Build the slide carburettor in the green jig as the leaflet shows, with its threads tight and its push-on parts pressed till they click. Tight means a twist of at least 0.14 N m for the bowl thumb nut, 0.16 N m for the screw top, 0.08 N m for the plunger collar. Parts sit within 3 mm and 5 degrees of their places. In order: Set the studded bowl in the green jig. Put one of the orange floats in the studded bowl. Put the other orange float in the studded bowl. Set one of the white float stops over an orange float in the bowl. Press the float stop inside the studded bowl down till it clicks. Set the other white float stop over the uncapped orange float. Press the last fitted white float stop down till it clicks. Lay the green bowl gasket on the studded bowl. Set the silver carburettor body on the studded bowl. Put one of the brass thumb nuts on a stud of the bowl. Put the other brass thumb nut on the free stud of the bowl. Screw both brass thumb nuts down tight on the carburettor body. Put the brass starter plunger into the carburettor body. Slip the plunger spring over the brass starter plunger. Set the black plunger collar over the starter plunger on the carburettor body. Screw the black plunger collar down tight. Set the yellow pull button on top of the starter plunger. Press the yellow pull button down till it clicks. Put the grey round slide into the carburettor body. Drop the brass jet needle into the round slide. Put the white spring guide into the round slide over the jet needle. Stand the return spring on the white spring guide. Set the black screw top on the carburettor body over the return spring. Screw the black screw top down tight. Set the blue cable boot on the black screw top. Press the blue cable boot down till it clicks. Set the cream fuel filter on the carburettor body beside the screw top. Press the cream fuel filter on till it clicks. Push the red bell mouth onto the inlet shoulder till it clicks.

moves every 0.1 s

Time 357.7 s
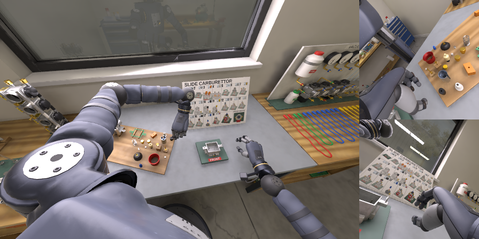C548 R580639331486570570508430571023t515528625i524566625m506565625r490540566l479540559e609609205 L498634343500600500533500594020t515478624i516430625m506457573r490460565l478461559e436568342 E532548

L448505515500515500500t500503500
L448505514500515501500
L450506514500515501500e473491491
L453506514500514501500
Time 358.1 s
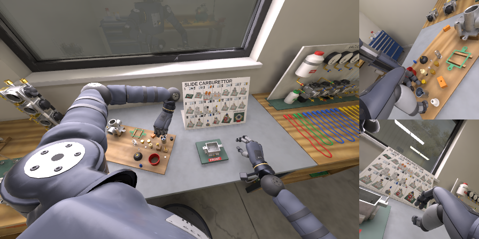C548 R580639331486570570508430571023t515528625i524566625m506565625r490540566l479540559e609609205 L473636350500600499556500583029t515483624i515423625m506457574r490460566l478461560e423565338 E532548

L464508511501511500500
L476511507501508500500
L488514503
L494514502500501501500
